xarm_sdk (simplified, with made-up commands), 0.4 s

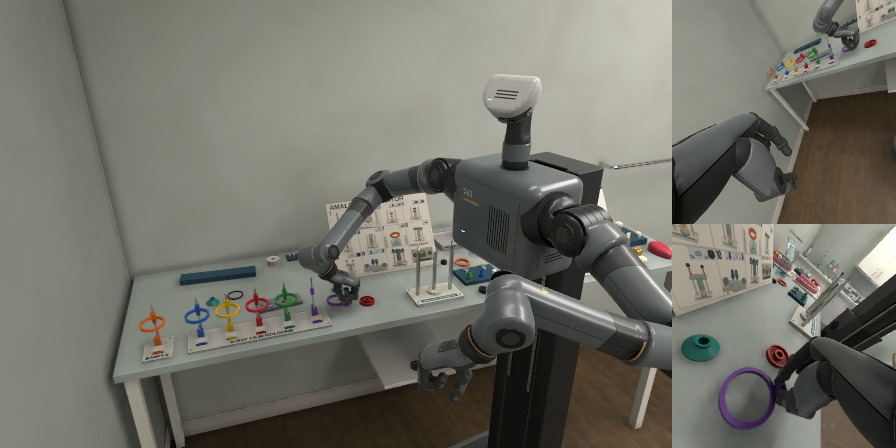R 337 -380 883, -2 -1 -100, -98 20 2, 0, tips 12 37 122, 24 56 125, 6 44 66, -13 41 58. L 470 299 1108, 0 0 -100, -59 81 0, 13, tips 17 -26 123, 25 -67 125, 6 -44 75, -13 -41 67. Base. Camera 917 867 1754, -37 -84 -40, -91 42 -4
right.set_servo_cartesian([337.1, -379.8, 883.3, 178.7, -0.7, -101.4])
right.set_gripper_position(0)
right.move_thumb(12.5, 36.6, 122.4)
right.move_index(24.3, 56.2, 124.7)
right.move_middle(5.6, 43.6, 65.6)
right.move_ring(-13.3, 40.6, 57.9)
left.set_servo_cartesian([469.8, 298.9, 1107.9, 179.8, -0.1, -144.1])
left.set_gripper_position(114)
left.move_thumb(16.8, -25.9, 123.1)
left.move_index(25.3, -66.8, 124.9)
left.move_middle(5.6, -43.9, 74.6)
left.move_ring(-13.1, -40.5, 66.8)
base.move(0.0, 0.0, 0.0)

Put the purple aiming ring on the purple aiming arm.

right.set_servo_cartesian([336.2, -379.8, 913.5, 178.7, -0.7, -101.4])
right.move_thumb(23.8, 62.6, 111.5)
right.move_index(22.3, 29.1, 110.4)
right.move_middle(5.6, 44.6, 63.2)
right.move_ring(-13.3, 41.5, 57.5)
left.set_servo_cartesian([469.5, 299.2, 1107.8, 179.8, -0.1, -144.1])
left.set_gripper_position(111)
left.move_thumb(16.7, -26.1, 123.1)
left.move_index(25.6, -67.0, 124.9)
left.move_middle(5.6, -43.6, 74.3)
left.move_ring(-13.3, -40.5, 66.2)
